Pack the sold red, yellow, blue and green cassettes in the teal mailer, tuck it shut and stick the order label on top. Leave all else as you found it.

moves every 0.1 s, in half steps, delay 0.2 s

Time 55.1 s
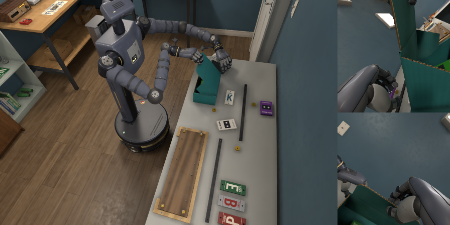C553 R529718509563575482572434479006t516535625i521555626m504557626r487558622l472560609e460729451 L571749518522584451497551586020t515471624i521436625m504436625r487435621l473434609e506729623

Rt500503499i499496499m500499500r500492500l500492500 L496522441531532491500
Rt500510496i499492497m500499498r500493500l500493500 L491536467519520494500
Rt501518492i498487495m500497497r501497499 L489548489508508497500
Rt502522491i499487495m500496498r501495498 L486548501
Rt502522491i499488495 L485536505500500500500
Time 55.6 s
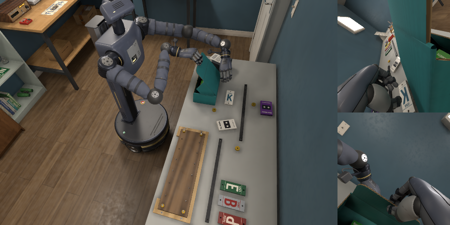C553 R529718509563575482572434479000t515537625i521550626m504552625r487551623l472551610e460729451 L570756503517594471527524593020t515471624i521436625m504436625r487435621l473434609e515720594

Rr500496498l501498499 L487520505
Rr501496498 L490506503
hold
hold
hold
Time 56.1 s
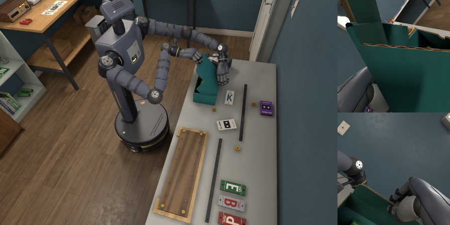C553 R529718509563575481572434479000t515537624i522550626m504551624r487551622l472550609e460729451 L567763503517594471527524593020t515471624i521436625m504436625r487435621l473434609e514724596

R494506501497500486500
R487514505491500471500
R479524506487502454500e478526482
R475532506484502440500e474532481
R475542508484500438500e471538485
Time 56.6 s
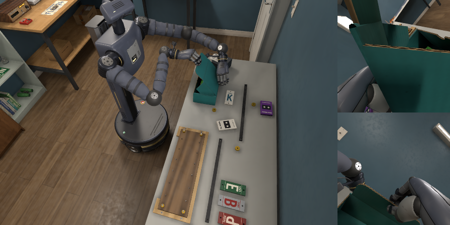C553 R528720509574564478562423483000t516538624i522550626m504551624r487551622l472550609e458731449 L567762503517594471527524593020t515471624i521436625m504436625r487435621l473434609e514724596

R477546506484500440500e477536494
R483548504485500446500e482532502
R490546503489498455500e487528507
R498542502492498465500
R504540498494498475500e487528511
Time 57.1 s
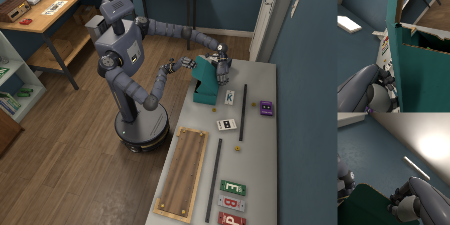C553 R521728511595513472513401497000t515538624i522551626m504552625r487552623l472551610e452740447 L567762504517594471527524593020t515471624i521436625m504436625r487435621l473434609e514724596

R512536497498498484500t502520492m501496498r501493497l502498499e485530511
R519532496499498490500e487526511
R521530494 Lt500499501i501499501
R523528494t501515494i498490496m500497498r501495498l501500500
R527528493502500502500t500505499i499497499m500499500r500499500l500501500
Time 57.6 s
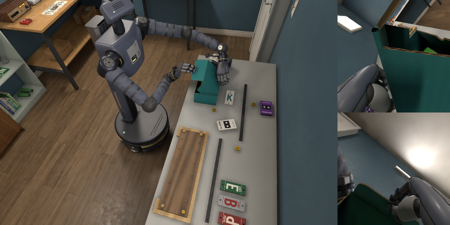C553 R522735511596494472495400502000t515538624i522551626m504552624r487551623l472549609e449747450 L567762504517594471527524593020t515471624i521437625m504436625r487435621l473434609e514724596

R527526493502500504500t500500499i500501500m500501501r500502500l499501500 Li501499500
R523522492t500499499i501502500m500503500r500503500l499503500
R519518494502500504500t500499499i501503500m500504500r500504500l499504500 Lt501500499
R510512497503500506500t500499500i500503500m500504500r500505500l499505500
R502508498503500510500t500491500i500514499m500510500r500516500l500512500 Li501498500
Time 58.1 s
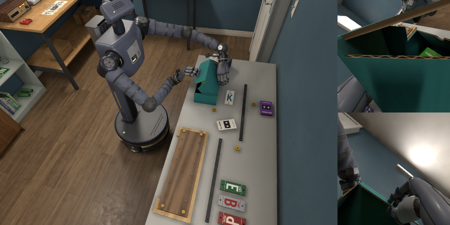C553 R528742509596496472496400501006t515534624i522554626m504554625r487553622l472551608e448749452 L567762504517594471527524593019t515470625i521436625m504436625r487435621l473434609e514724596

R500506500504500517500t500490500i500516499m500512500r500513500l500512501 L496494498504502498500
R498508500506500521500t500495500i499514498m500511500r500508499l500510501 L494482497510500497500
R496510500506500523500t500501500i499504499m500507500l501506500e497498492 L484464498514500497500
R496510500506500523500i499497500l501504500e499496492 L474450503515502495500
R498510500508500523500i500495501m500499500r501499500 L459442508515502495500
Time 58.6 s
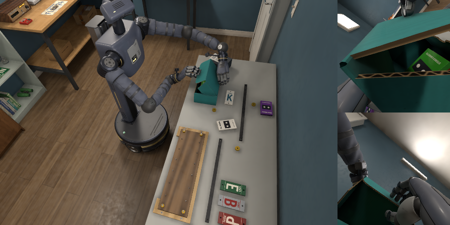C553 R528745509596510472510401497031t515525624i521571625m504571625r487567622l472566609e447750451 L567760503518595476527519594020t515470624i521435625m504436625r487435621l473434609e515722596

R498510500508500521500i500495501m500497501 L451440511512500497500
R498508500504500517500i500494500m500496501 L455452509508500499500i500501500
R500506500503500512500m500496500 L465466507506500499500
R502504498i500497499m500497500 L481484504
L496496502
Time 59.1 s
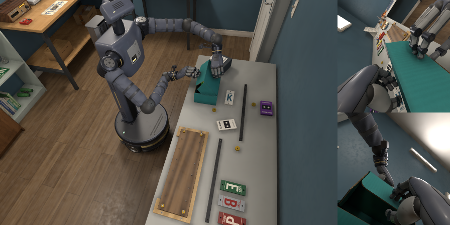C553 R527747510592529473528404492025t515527624i521566626m504569626r488567622l472569609e446750449 L556745506522597486527508596020t515470624i521435625m504436625r487435621l473434609e516712602

hold
Li500501500
R502502498502500502500t500495500i500504500m500504500r500504500l500504500
R500506498503500510500t500494500i500508500m500507500r500506500l500506500 L498502500502500500500
R500512498504500519500i500508501m500507500 L496506502
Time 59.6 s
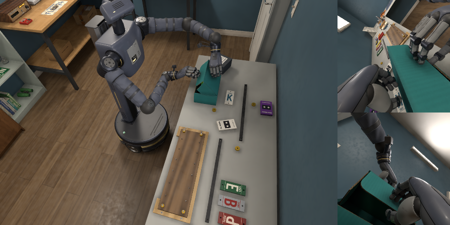C553 R527748510592531474529405492024t515527624i521565625m504567625r488567622l472569609e446750449 L554744506522597487527507596020t515470624i521435625m504436625r487435621l473434609e516711603

R500518498508498525500i500507501m499505500e498496496 L494510501504498498500
R500524500509498531500e499496494 L492514503506498499500
R498526500507500527500i500504500m500499500e498502498 L489516505
R498528500506500519500m500498500e496506500 L487518505i501501500
R500526500503500510500 L489518505
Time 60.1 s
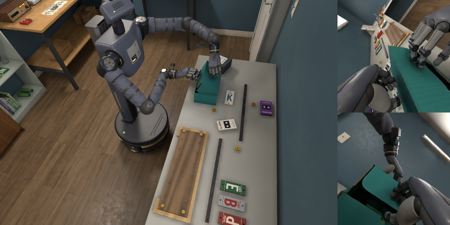C553 R525753510583551477549414487037t515522624i521573625m503575625r488573622l472575609e445750448 L553745507523597490526504596020t515470624i521435626m504436625r487435621l473434609e516711603

R500522500501500506500m500499500 L489518505502500500500
R498518500i500503501 L491518505
R498514500 L492516503
R498508500 L492516503i501502500
R494506501 L492518503
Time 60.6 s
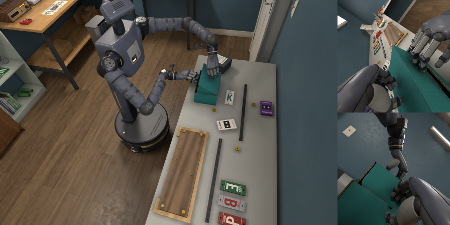C553 R524760510579558479556418485036t515521624i521572625m504572625r488573622l472575609e443752448 L550748507523597490526504596020t515470624i521435626m504436625r487435621l473434609e516712606

R485502505 L492520503503502506500
R475498508 L494520503505502511500
R461494510i500504501e494506501 L494520503505502513500
R450488513i500499500e494506501 L496520504505500513500i500501499
R461472512i500497499e500502502 L496520504503500508500
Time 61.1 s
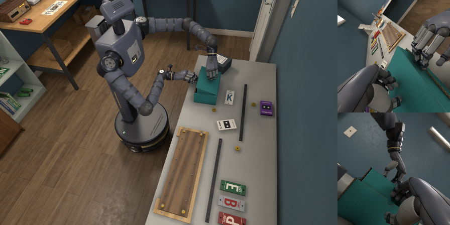C553 R519761511579557479555418485037t515521624i521575626m504572625r488573622l472575609e442754448 L549752508518598491526504596019t515470624i521436626m504436625r487435621l473434609e516713605

R477458508e508494503 L498520502502500504500
R492448503i500499500e514486501 L498522502
R498446500e516484502 L498522502
R500456500e516486502 L498518502
R502468500e512488501 L498514500t500501501i500499501
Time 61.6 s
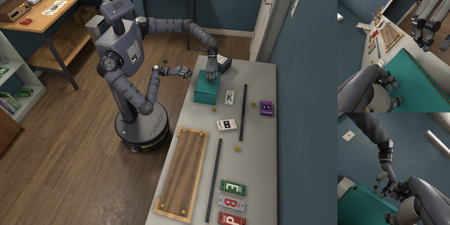C553 R512751513579557478555418485036t515521624i521573625m504572625r488573622l472575609e443753448 L548756508513599493526504596018t515470624i521437625m504436625r487435621l473434609e515715604

R502482500
R500494500 L500506500i500499500
Lt501502501
hold
hold
Lt502502500
